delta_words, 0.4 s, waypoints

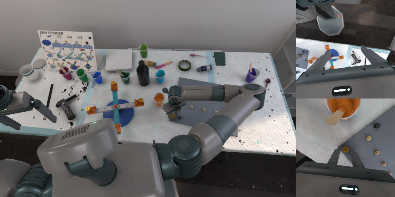R 85 1060 501, 0 100 0, 88 0 48, 40. L -472 613 277, 0 100 0, -98 0 -18, 128. Base. Camera 1098, -6 86 51, 100 7 0

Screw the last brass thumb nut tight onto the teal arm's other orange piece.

R down 5 near 1 tipaway 0 L right 0 tipaway 0 B500500500
